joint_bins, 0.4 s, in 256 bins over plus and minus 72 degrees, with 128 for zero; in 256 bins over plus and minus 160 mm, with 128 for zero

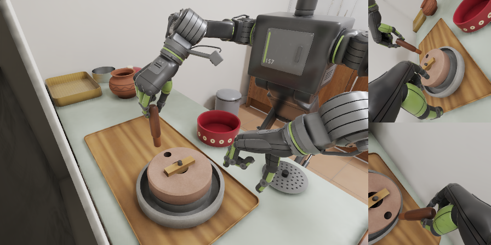R joints 98 15 -86 72 58 -82 45, 638 -68 230, 6 -24 -97, 99 13 3, 10, tips 15 28 124, 15 63 125, 7 45 64, -10 43 57, -22 42 52. L joints 78 44 -67 75 109 -69 -67, 583 185 162, 26 -9 -96, -3 99 -10, 47, tips 15 -5 125, 15 -89 125, 6 -43 74, -10 -41 66, -21 -39 60. Torso joints 336. Base. Camera 884 337 503, -55 -63 -55, -75 66 -1

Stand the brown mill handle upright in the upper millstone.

127 120 127 127 127 125 130 0 128 128 128 128 128 128 128 128 128 128 128 128 128 128 128 128 128 128 128 128 128 128 124 128 128 128 128 128 128 128 128 128 128 128 128 128 128 128 128 128 128 128
